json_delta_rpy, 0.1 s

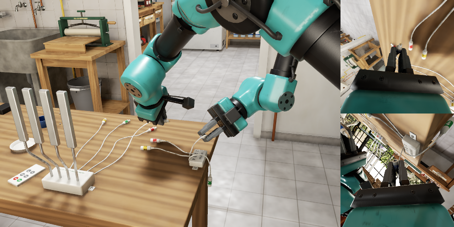R 567 -62 910, 47 77 -44, -67 -1 -74, 11. L 718 -67 925, 17 -55 -81, -3 82 -57, 10. Camera 262 595 1300, 48 -77 -41, -86 -52 -4

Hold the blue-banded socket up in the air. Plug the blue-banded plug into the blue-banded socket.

{"right": {"position": {"x": 3.1, "y": 0.4, "z": 1.3}, "rotation": {"roll": -0.5, "pitch": -2.9, "yaw": 2.8}, "grip": 0.00}, "left": {"position": {"x": -2.1, "y": 2.6, "z": 1.0}, "rotation": {"roll": -1.8, "pitch": -0.8, "yaw": -1.9}, "grip": 0.00}}
